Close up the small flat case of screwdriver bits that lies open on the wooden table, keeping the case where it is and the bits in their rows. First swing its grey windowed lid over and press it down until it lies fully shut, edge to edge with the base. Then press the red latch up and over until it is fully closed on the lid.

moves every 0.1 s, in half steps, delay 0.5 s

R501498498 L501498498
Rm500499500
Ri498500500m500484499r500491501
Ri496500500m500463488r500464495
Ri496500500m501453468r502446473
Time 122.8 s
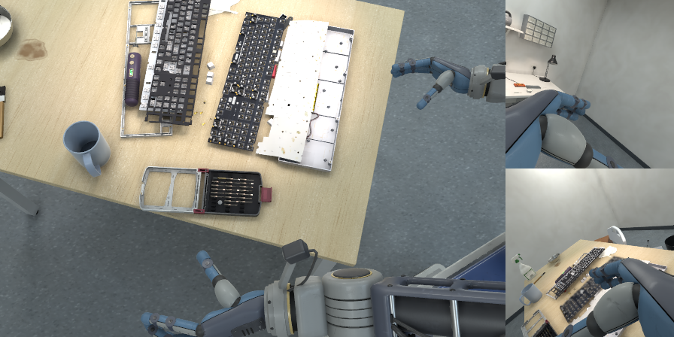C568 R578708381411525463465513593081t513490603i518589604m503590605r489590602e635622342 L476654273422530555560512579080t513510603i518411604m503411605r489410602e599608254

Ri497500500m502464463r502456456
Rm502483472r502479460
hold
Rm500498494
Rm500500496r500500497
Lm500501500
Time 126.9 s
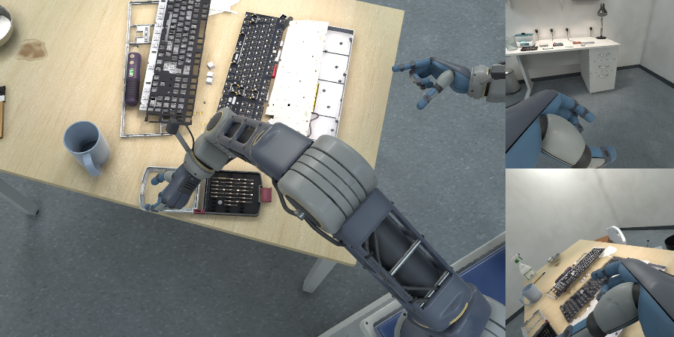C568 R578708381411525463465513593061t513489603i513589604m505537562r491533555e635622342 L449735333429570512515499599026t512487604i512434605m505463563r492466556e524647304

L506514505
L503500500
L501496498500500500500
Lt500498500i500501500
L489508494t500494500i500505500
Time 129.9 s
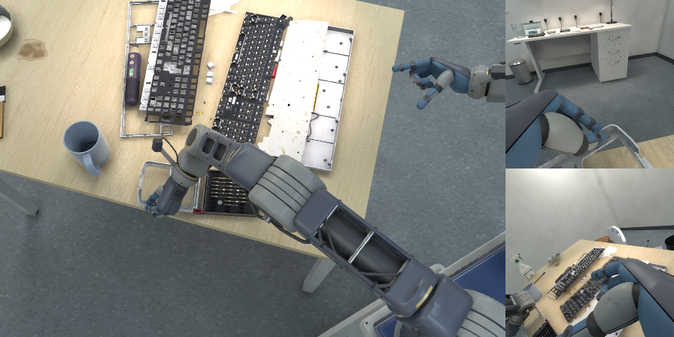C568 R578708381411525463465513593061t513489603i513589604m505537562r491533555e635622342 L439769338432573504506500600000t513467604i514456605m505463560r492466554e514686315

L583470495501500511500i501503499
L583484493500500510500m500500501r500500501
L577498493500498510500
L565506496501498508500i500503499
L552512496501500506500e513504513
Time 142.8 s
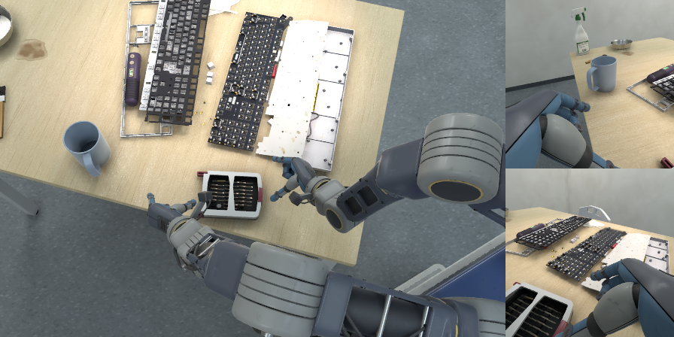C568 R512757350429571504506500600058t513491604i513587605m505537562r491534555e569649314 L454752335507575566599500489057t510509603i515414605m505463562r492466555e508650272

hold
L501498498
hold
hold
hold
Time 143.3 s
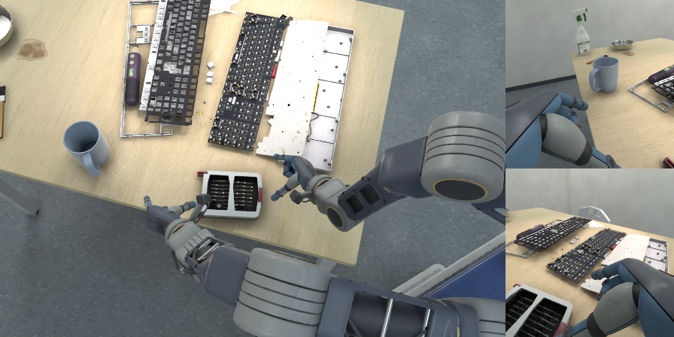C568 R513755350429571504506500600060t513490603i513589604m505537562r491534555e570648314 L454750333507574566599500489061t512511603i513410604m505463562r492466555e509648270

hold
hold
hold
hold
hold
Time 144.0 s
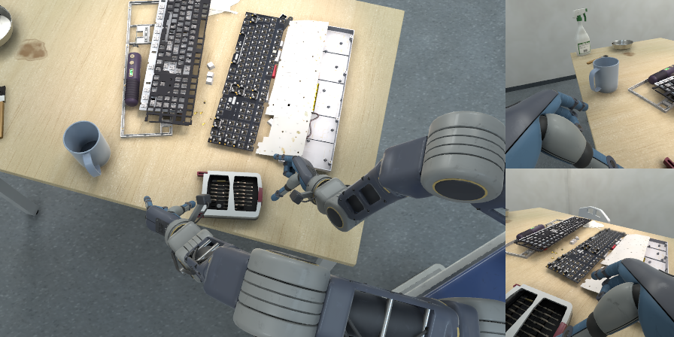C568 R513756350429571504506500600060t513490603i513589604m505537562r491534555e570648314 L454750333507574566599500489060t513510603i513411604m505463562r492466555e509648269

done
